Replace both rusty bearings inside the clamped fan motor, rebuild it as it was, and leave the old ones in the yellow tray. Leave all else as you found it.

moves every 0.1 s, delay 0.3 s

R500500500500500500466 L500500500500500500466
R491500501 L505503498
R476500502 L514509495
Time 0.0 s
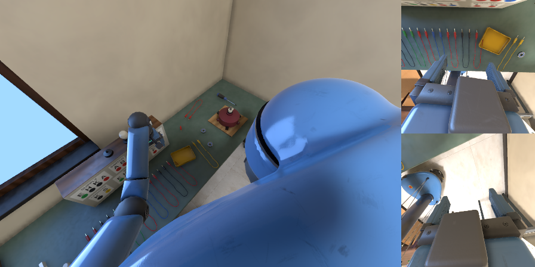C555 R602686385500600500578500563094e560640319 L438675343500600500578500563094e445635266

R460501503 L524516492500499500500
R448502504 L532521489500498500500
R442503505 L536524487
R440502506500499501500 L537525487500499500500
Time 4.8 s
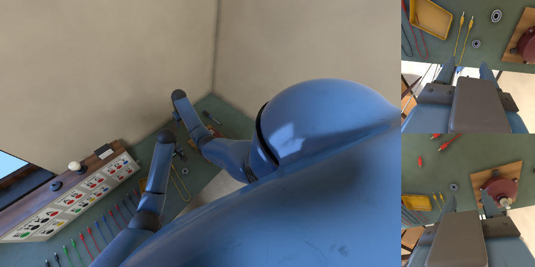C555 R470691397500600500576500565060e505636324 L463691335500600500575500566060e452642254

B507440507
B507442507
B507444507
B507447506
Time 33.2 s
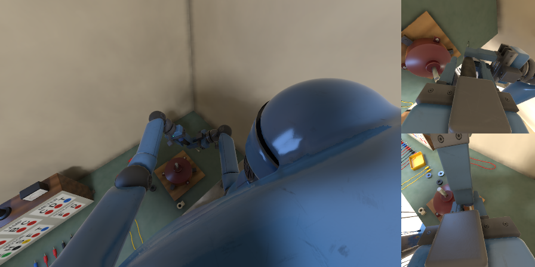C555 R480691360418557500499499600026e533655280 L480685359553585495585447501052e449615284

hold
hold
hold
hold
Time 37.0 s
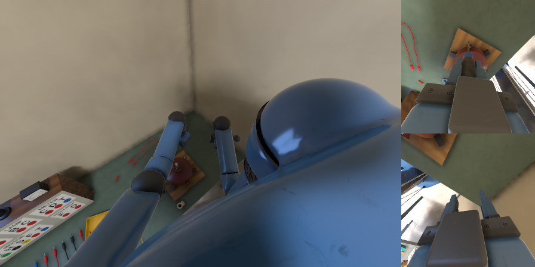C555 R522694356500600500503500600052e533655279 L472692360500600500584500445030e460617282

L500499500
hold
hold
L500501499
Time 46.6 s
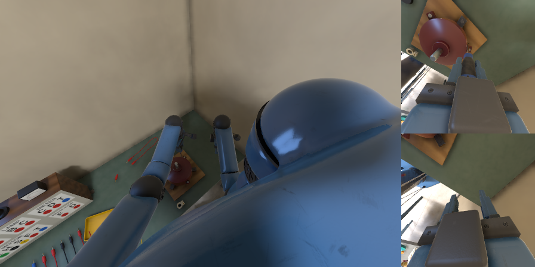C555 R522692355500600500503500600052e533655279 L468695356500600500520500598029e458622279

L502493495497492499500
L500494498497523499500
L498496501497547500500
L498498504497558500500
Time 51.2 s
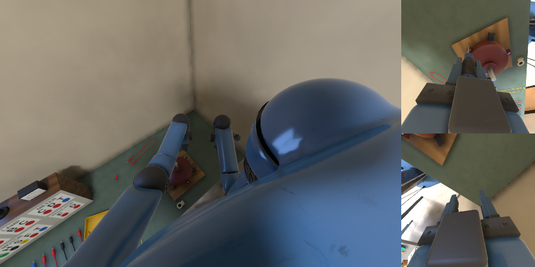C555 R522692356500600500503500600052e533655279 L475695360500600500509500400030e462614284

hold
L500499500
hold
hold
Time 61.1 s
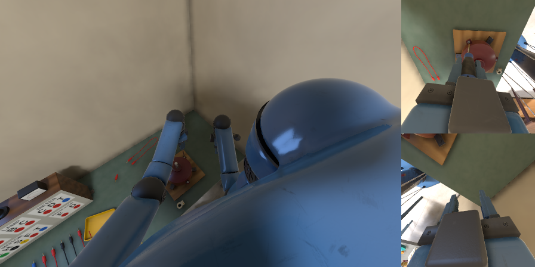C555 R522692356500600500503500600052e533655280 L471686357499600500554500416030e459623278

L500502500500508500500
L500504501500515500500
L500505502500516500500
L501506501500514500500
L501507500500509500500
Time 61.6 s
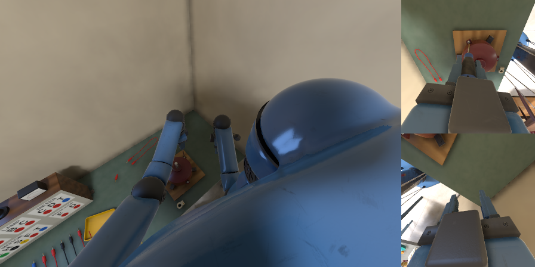C555 R522692356500600500503500600052e533655280 L471686357499600500547500412030e459622278

L500507500
L500504500
hold
hold
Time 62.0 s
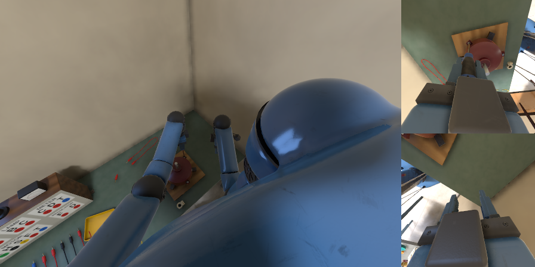C555 R522692355500600500503500600052e533655279 L471689358499600500531500405030e460621279

hold
L499500500
L499497499500498500500
L499496499500487500500
L500497498500475500500
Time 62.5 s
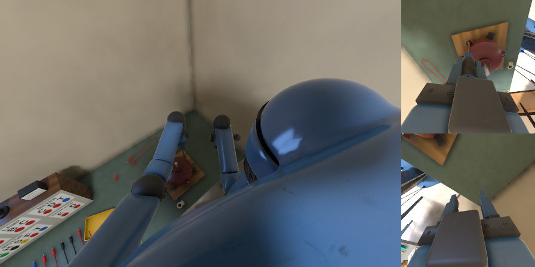C555 R522692356500600500503500600052e533655280 L471689358499600500531500405030e460621280

L501498497500470500500
L501499498500471500500
L500503499500482500500
L500506500
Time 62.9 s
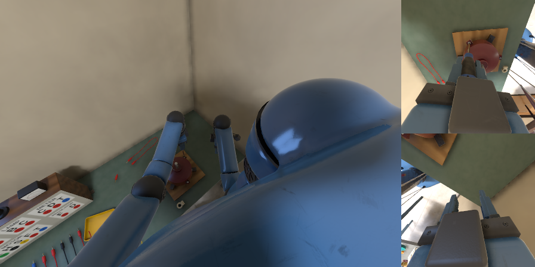C555 R522692355500600500503500600052e533655279 L471688357500600500549500413030e459622279

hold
L500503500
hold
hold
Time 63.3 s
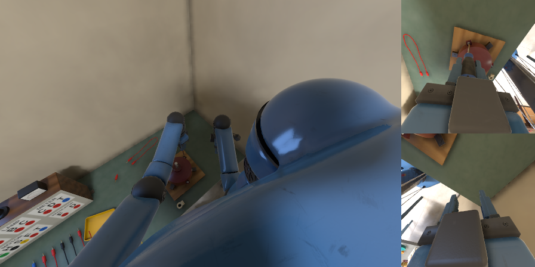C555 R522692356500600500503500600052e533655280 L471689357500600499571500429030e459622279

L500499500
L500497500
L500499500
L500503500
L500503500
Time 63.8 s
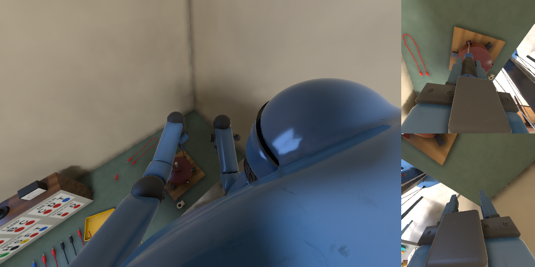C555 R522692356500600500503500600052e533655280 L471689357500600499571500429030e459622279

L500503500501500500500
hold
L499503500
hold
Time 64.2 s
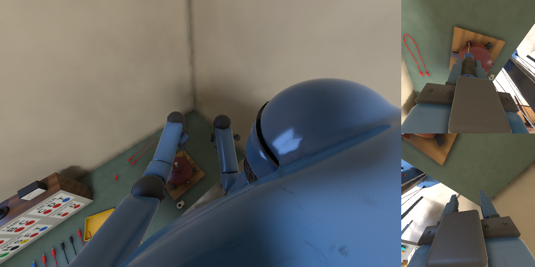C555 R522692356500600500503500600052e533655280 L471689357500600499571500429030e460621279

hold
L500499500
L500497500
L500499500
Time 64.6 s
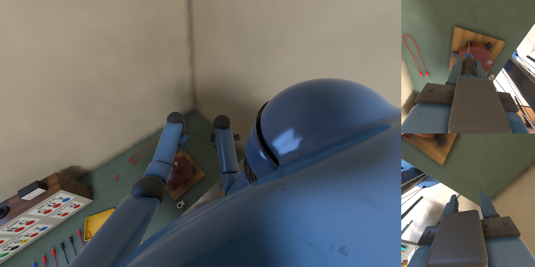C555 R522692356500600500503500600052e533655280 L471689357500600500571500429030e459622279

L500503500
L500503500
hold
hold
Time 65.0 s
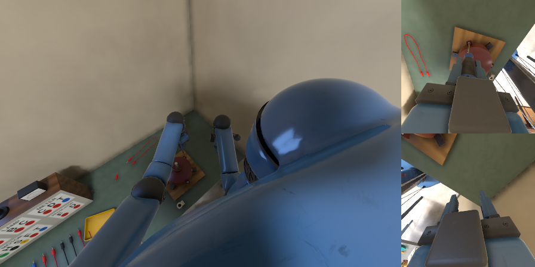C555 R522692355500600500503500600052e533655279 L471689357500600500571500429030e459622278

hold
L500498500
L500493499
L500490499
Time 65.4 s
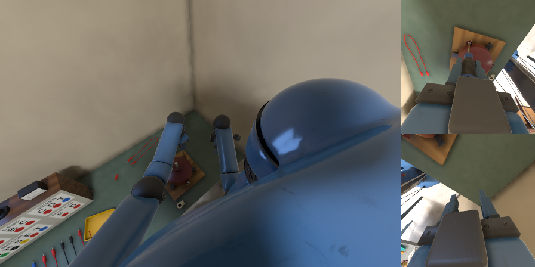C555 R522692356500600500503500600052e533655280 L471690357500600500571500429030e459622279

L500490499
L500493499
hold
hold
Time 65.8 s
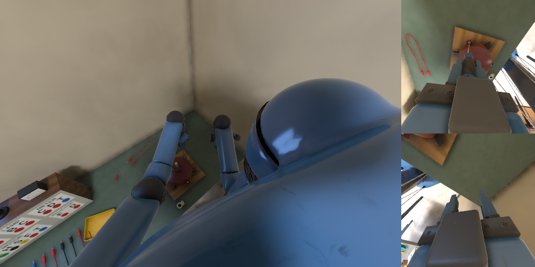C555 R522692355500600500503500600052e533655279 L471687357500600500571500429030e459623278

hold
hold
L500502500500507500500
L500505500500514500500
L500506501500515500500
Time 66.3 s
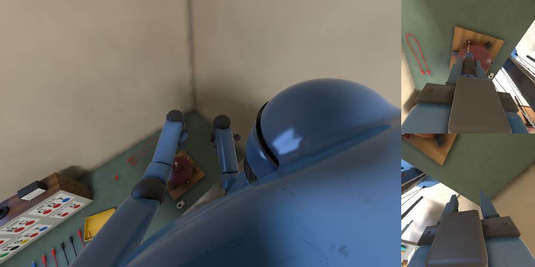C555 R522692356500600500503500600052e533655279 L471686357500600500571500429030e459623278

L500505501500512500500
L500506501500507500500
L500507500
hold
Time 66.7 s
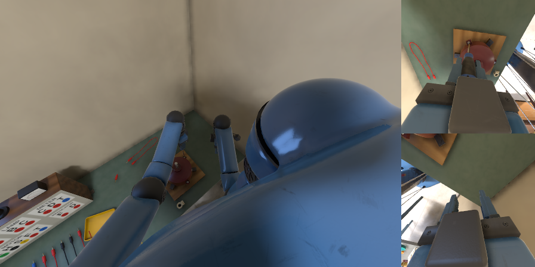C555 R522692356500600500503500600052e533655280 L471688357500600500559500419030e459622278

hold
L500499499
L500497499
L500499500
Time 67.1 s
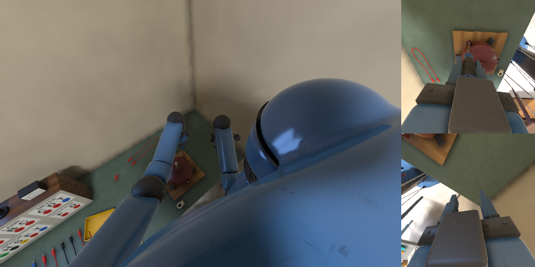C555 R522692356500600500503500600052e533655280 L471689357500600500553500415030e459622279

L500503500
L500503500
hold
hold
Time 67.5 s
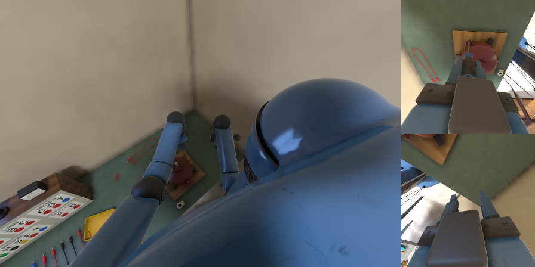C555 R522692355500600500503500600052e533655279 L471689357500600500553500415030e459622278

hold
L500500500
L500497500500498500500
L500496499500486500500
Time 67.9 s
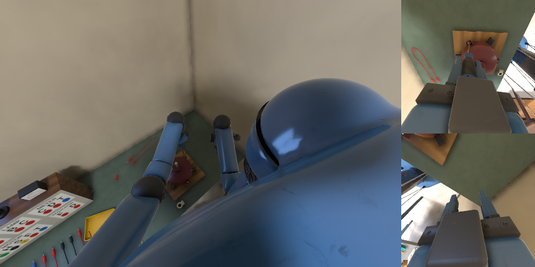C555 R522692356500600500503500600052e533655280 L471689358500600500553500415029e459622279

L500497498500475500500
L500502498500481500500
L500505499
L500504500500499500500
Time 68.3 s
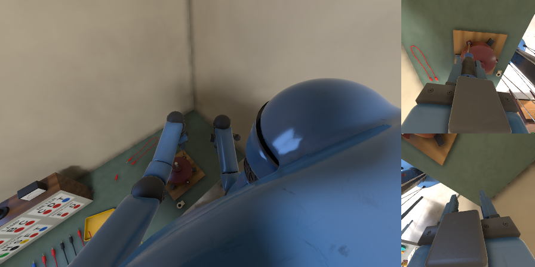C555 R522692355500600500503500600052e533655279 L471689357500600500561500421029e459622278

hold
hold
L500500500
L500497500500503500500
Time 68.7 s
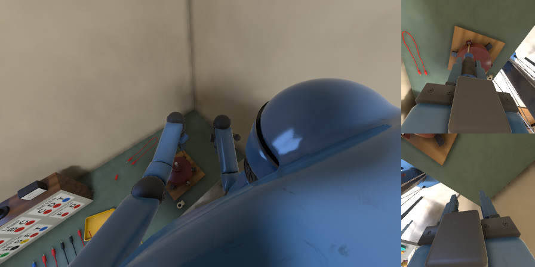C555 R522692356500600500503500600052e533655280 L471689357500600500573500432029e459622279

L500496501500516500500
L500497501500528500500
L500501500500521500500
L500505500
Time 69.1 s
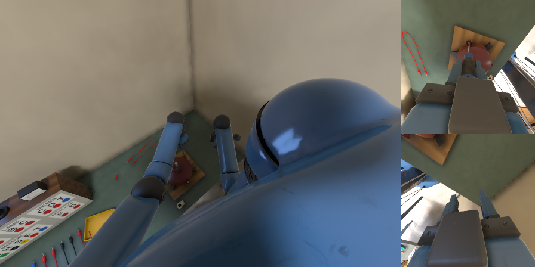C555 R522692355500600500503500600052e533655279 L471689357500600499572500431029e459622278

L500504500
L500503500501500500500
hold
hold
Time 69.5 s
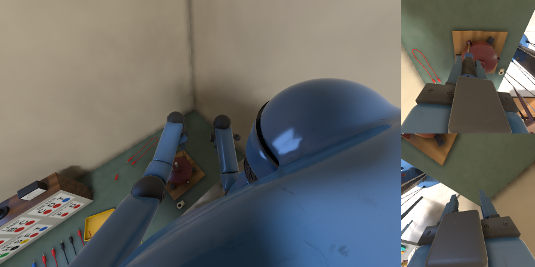C555 R522692356500600500503500600052e533655280 L471689357499600499551500414029e460621279

L500499501
L500497501
L500499500
L500504499
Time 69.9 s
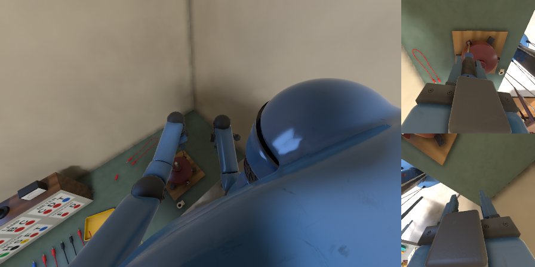C555 R522692356500600500503500600052e533655280 L471689357499600499551500414029e460621279

hold
hold
hold
hold
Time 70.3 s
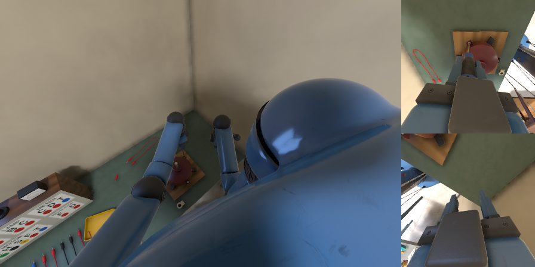C555 R522692355500600500503500600052e533655279 L471689357499600500551500414029e460622279

L500500499499493500500
L500498499500487500500
L500497498500487500500
L500497498500489500500
